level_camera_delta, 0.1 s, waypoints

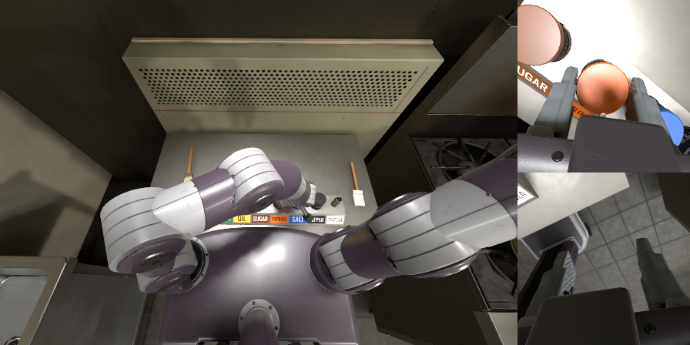R 456 618 160, 0 100 0, 97 0 -26, 62. L 85 719 302, -17 93 34, 89 0 46, 49. Base. Head 0 60. Camera 1689, 0 87 50, 100 0 0

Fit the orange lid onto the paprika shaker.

R501500501500501500500 L499513500498500501490 B500500500 E503498
